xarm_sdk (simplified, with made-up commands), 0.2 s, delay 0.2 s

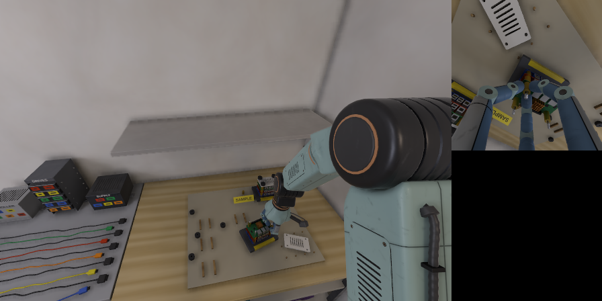R 429 -52 97, 11 1 -99, -25 97 -2, 11, tips 0 -13 146, 12 7 146, -12 7 146. Base. Camera 56 195 734, 81 -14 -56, -17 -99 0
arm.set_servo_cartesian([428.7, -52.1, 97.5, -179.1, 6.2, -165.4])
arm.set_gripper_position(66)
arm.move_thumb(0.0, -13.3, 146.2)
arm.move_index(11.5, 6.5, 146.2)
arm.move_middle(-12.2, 6.9, 146.4)
base.move(0.0, 0.0, 0.0)

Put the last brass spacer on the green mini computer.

arm.set_servo_cartesian([428.7, -52.1, 109.4, -179.1, 6.2, -165.4])
arm.set_gripper_position(140)
arm.move_thumb(0.0, -19.3, 146.2)
arm.move_index(16.5, 9.5, 146.2)
arm.move_middle(-17.2, 9.9, 146.4)
base.move(-0.1, 0.1, 0.0)
